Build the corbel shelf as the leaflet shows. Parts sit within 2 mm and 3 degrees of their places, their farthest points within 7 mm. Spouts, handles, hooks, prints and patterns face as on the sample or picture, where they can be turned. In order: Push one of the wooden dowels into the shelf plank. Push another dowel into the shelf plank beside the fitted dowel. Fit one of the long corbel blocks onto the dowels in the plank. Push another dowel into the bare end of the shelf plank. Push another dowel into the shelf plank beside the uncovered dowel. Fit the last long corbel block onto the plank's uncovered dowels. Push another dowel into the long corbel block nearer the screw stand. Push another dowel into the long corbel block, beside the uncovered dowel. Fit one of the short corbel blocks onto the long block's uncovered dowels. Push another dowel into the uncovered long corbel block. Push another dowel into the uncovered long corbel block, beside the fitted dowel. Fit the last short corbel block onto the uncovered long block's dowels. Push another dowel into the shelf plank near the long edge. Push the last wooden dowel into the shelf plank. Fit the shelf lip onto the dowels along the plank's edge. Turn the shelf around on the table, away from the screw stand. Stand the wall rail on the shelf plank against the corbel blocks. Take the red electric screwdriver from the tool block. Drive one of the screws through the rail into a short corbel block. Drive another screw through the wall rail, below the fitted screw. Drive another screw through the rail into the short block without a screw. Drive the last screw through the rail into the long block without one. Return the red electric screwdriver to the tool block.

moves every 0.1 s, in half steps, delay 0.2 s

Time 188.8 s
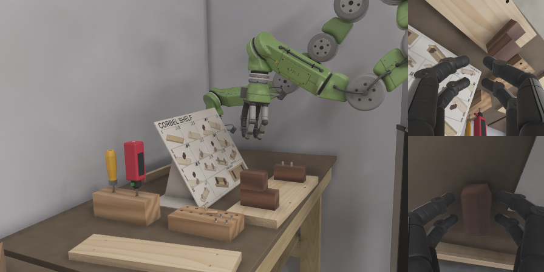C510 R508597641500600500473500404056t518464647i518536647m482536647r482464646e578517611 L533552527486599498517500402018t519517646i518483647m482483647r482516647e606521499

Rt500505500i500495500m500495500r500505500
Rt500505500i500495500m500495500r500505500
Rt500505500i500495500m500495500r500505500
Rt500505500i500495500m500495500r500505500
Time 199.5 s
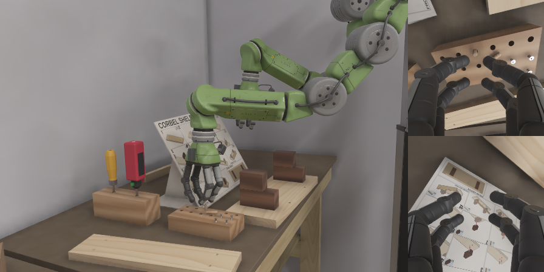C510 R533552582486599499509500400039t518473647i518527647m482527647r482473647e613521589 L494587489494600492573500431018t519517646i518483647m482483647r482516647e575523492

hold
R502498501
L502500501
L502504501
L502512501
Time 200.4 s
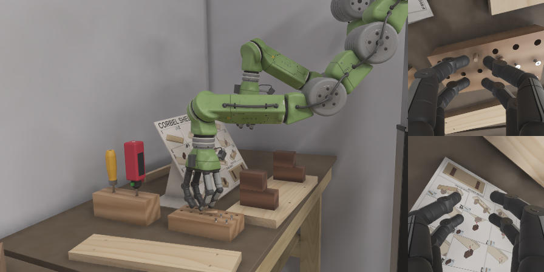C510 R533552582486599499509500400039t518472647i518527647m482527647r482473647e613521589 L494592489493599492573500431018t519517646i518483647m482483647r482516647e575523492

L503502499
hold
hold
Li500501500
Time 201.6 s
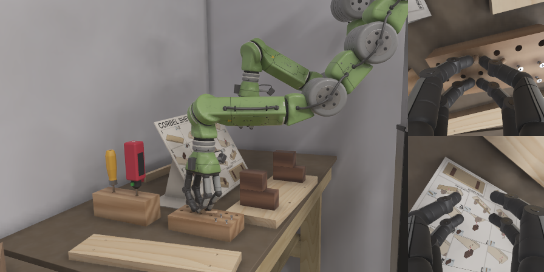C510 R533552582486599499509500400039t518472647i518527647m482527647r482473647e613521589 L494593489492599492572500431006t519511646i518489647m482492646r482508646e575523492

Lt500494497i500510495m500508495r500492495
L502500501t500490496i500513494m500512493r500488493
hold
Lr500489495
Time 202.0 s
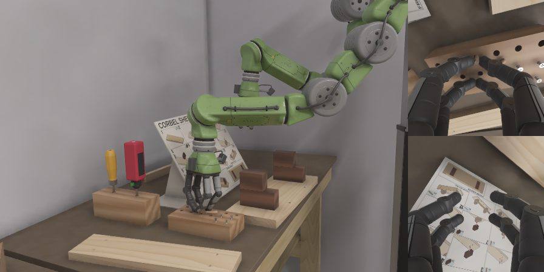C510 R533552582486599499509500400039t518472647i518527647m482527647r482473647e613521589 L494593489492599492572500431004t519510646i518490646m482494646r482506646e575523492

L502496501m500510495
L502492501
L502484501
L502476501
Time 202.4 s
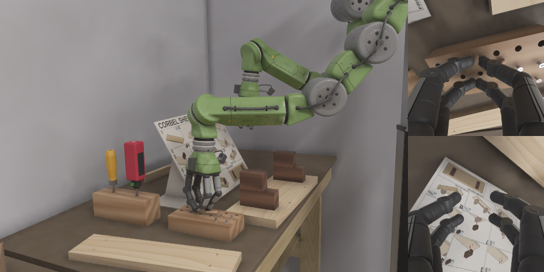C510 R533552582486599499509500400039t518472647i518527647m482527647r482473647e613521589 L494593489493599492572500431003t519509646i518490646m482494645r482506645e575523492

L508460507
L515442523497500497500
L526432540493500495500
L535434554491500495500
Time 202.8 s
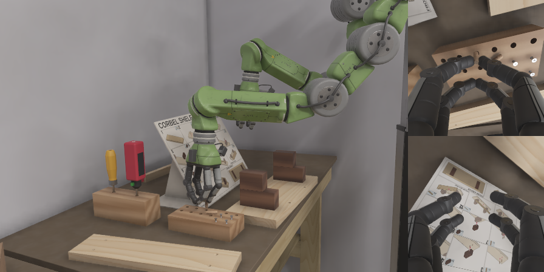C510 R533552582486599499509500400039t518472647i518527647m482527647r482473647e613521589 L495586490492599492572500431003t519509646i518490646m482494645r482506645e576523493

L544440564491500496500
L549446568491500496500
L555456568492498499500
L562468568495496502500
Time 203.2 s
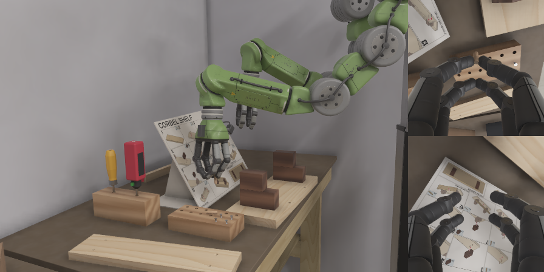C510 R533552582486599499509500400039t518472647i518527647m482527647r482473647e613521589 L502573502494599486572494431003t519509646i518490646m482494645r482506645e580523497

L570482563498494506500
L579494558501492509500
L583508553505492508500
L582518548508494507500
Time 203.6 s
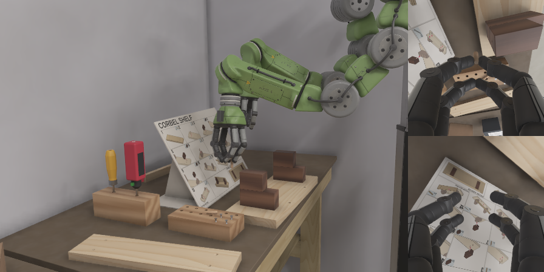C510 R533552582486599499509500400039t518472647i518527647m482527647r482473647e613521589 L516567516491598482574495433003t519509646i518490646m482494645r482506645e589525502

L584524545507498505500
L583528540507502503500
L586528533508504501500
L590526522510508502500
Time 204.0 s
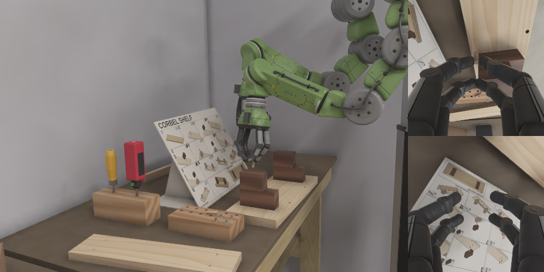C510 R533552582486599499509500400039t518472647i518527647m482527647r482473647e613521589 L531570525487598486577501436003t519509646i518490646m482494645r482506645e605531500

L592524518508508501500
L592524518507506498500
L589526525504506495500
L583528536501504492500
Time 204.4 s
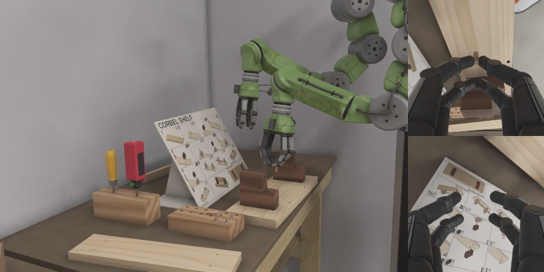C510 R533552582486599499509500400039t518472647i518527647m482527647r482473647e612521589 L550576531484598492573506432003t519509646i518490646m482494645r482506645e620534492

L574534541497502490500
L570546542498502489500
L552546533499502491500
L526536516
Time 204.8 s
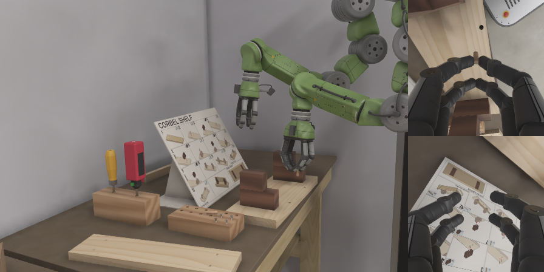C510 R533552582486599499509500400039t518472647i518527647m482527647r482473647e612521589 L568582538488599493572503430003t519509646i518490646m482494645r482506645e625534486

L507524505
L501516498
L501508498
L501502498
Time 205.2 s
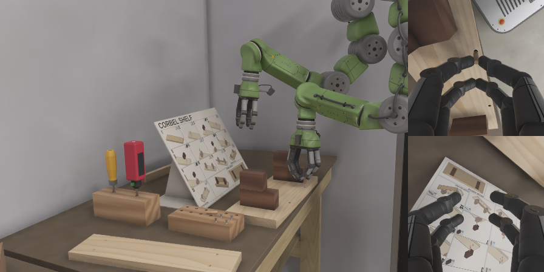C510 R533552582486599499509500400039t518472647i518527647m482527647r482473647e612521589 L575590543492599492571500430003t519509646i518490646m482494645r482506645e625535486

hold
hold
hold
L500502500
L498506499
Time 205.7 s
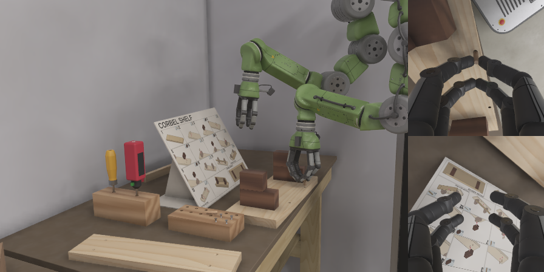C510 R533552582486599499509500400039t518472647i518527647m482527647r482473647e612521589 L575592543492599493571500430003t519509646i518490646m482494645r482506645e625535485

hold
hold
L503502499
L503504499
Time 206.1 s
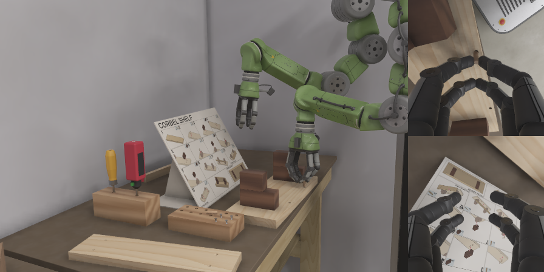C510 R533552582486599499509500400039t518472647i518527647m482527647r482473647e612521589 L574593542492599493571500430003t519509646i518490646m482494645r482506645e625535486

L503506499
L502506501
hold
hold
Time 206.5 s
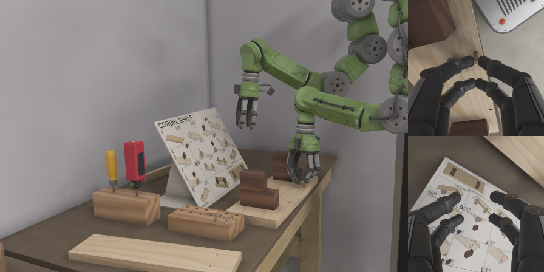C510 R533552582486599499509500400039t518472647i518527647m482527647r482473647e612521589 L574593542492599493571500430003t519509646i518490646m482494645r482506645e625535485

hold
L503504499t500479488i500530483m500528482r500472482
L502508501t500477486i500532480m500531479r500469479
L502508501t500492497i500512495m500511495r500489495
Lt500501501i500499501m500499501r500501501
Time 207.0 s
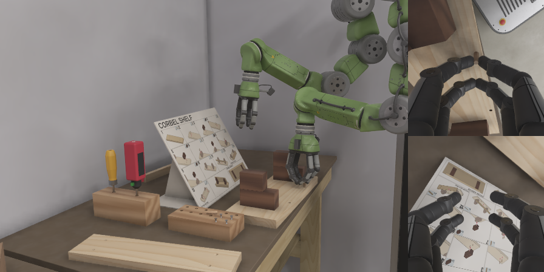C510 R533552582486599499509500400039t518472647i518527647m482527647r482473647e612521589 L574594543492599493571500430002t519509646i518491646m482495645r482505645e625535485

L504492501t500502500i500498500m500498500r500502500
L504482501t500503500i500497500m500497500r500503500
L504474501t500503499i500498499r500503499
L503476499t500503500m500496500r500504500
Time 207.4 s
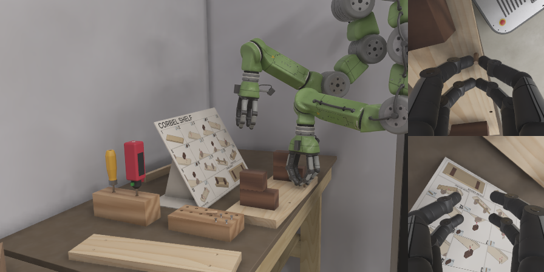C510 R533552582486599499509500400039t518472647i518527647m482527647r482473647e612521589 L574594543492599493571500430006t518510646i518489647m482493646r482507646e625535486

L503484499i500498501m500495501r500505501
L503494499t500501501m500495501
Lt500501501r500503501
Lt500499501i500502501m500502501r500499501
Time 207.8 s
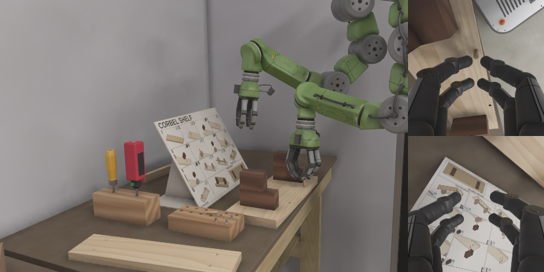C510 R533552582486599499509500400039t518472647i518527647m482527647r482473647e612521589 L574590543492599493571500430010t518513646i518487646m482490645r482510645e625535486

Lt500495500i500505500m500504500r500496500
Li500506500m500505500
Lt500495500i500506500m500505500r500495500
Lt500495500i500506500m500505500r500496500
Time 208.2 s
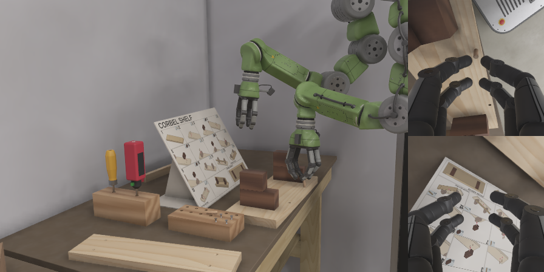C510 R533552582486599499509500400039t518472647i518527647m482527647r482473647e612521589 L574590543492599493571500430009t518513647i518487647m482488647r482512647e625535486

Lt500495500m500505500r500496500
L503500499t500494497i500510495m500509496r500491496
L503508499t500476486i500535477m500534478r500466479
L503518499t500480489i500530482m500529483r500471483
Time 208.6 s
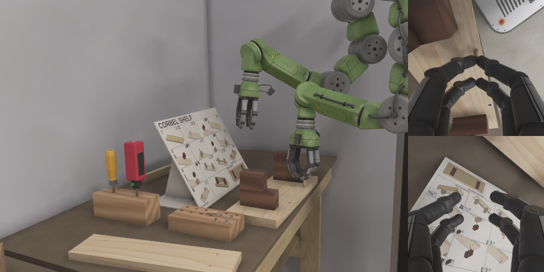C510 R533552582486599499509500400039t518472647i518527647m482527647r482473647e612521589 L574590543492599493571500430000t518507647i518493647m482493647r482508647e625535486

L500520500t500488494i500519490m500518490r500482491
L503522499t500495498i500508497m500508497r500493497
L503524499t500498498i500503499m500503498r500497498
L503526497t500498498i500502499r500497498
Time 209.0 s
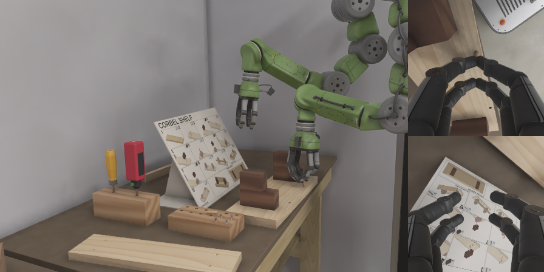C510 R533552582486599499509500400039t518472647i518527647m482527647r482473647e612521589 L574592543492599493571500430000t518506646i518496646m482495646r482505646e625535486

L503528497i500501500m500503498
L506528496t500476485i500528481m500532478r500468478
L507526494t500478489i500522488m500527483r500473484
Lt500483493i500516494m500521489r500480490
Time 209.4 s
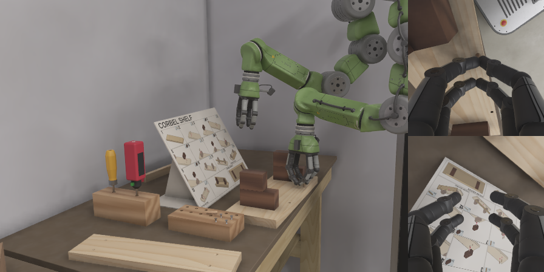C510 R533552582486599499509500400039t518472647i518527647m482527647r482473647e612521589 L574595543492599494571501430000t518509646i518498642m482494646r482507646e625535486

Lt500487496i500510499m500514494r500486494
Lt500491498i500504502m500508497r500492497
L505518493t500492497i500503502m500507497r500493497
L505500493t500499499i500493505m500498500r500502500
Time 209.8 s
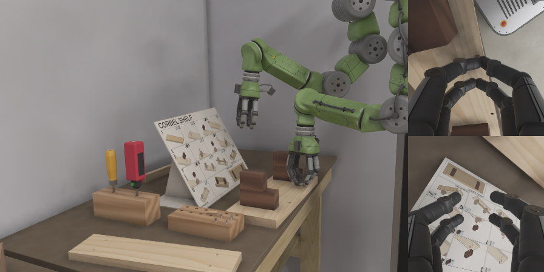C510 R534552582486599499509500400039t518472647i518527647m482527647r482473647e612521589 L574595543492600494571501430000t518509647i518500641m482495646r482506646e625535486

L505478493t500515500i500475506m500481501r500519501
L503466497t500527500i500465504m500469501r500530501
L498460499t500526499i500468501m500471500r500529500
L485444494501504498500t500516499
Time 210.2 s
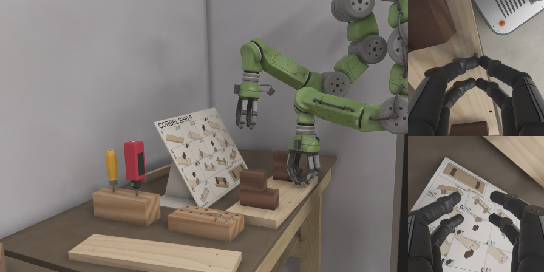C510 R533552582486599499509500400039t518472647i518527647m482527647r482473647e612521589 L574593543493600493571500430003t518512647i518494645m482491646r482509646e625535485

L468430488503508497500
L445436477506512496500r500503500
L426452463505516498500i500499500
L420462450504518501500
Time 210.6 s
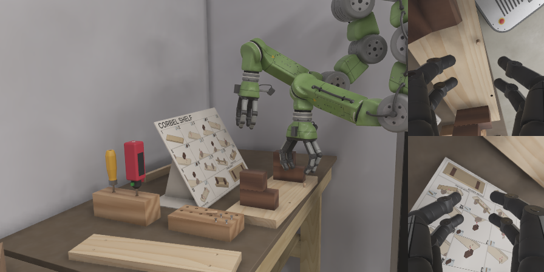C510 R533552582486599499509500400039t518472647i518527647m482527647r482473647e612521589 L571581542493600495569501428059t518538647i518463647m482463647r482537646e624534488

L421468442502516507500
L424474437499516508500
L426476435498516510500
L422474440499514508500
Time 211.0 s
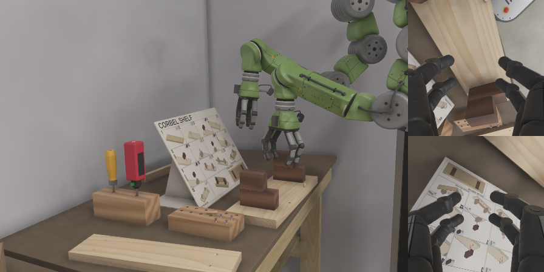C510 R533552582486599499509500400039t518472647i518527647m482527647r482473647e612521589 L554572532493600499560504420061t518538647i518462646m482462646r482538647e620533492

L416474445499514504500
L412480449496516499500
L410486451498520495500
L416498446498524495500
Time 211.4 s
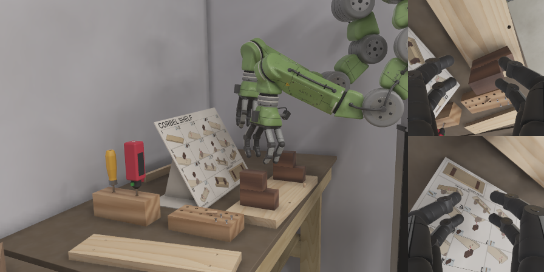C510 R533552582486599499509500400039t518472647i518527647m482527647r482473647e612521589 L539568520489599501551506414061t518538647i518462646m482462646r482538647e612531495

L423510439497526497500
L429522434496530499500
L432528431496532500500
L434534432497530501500
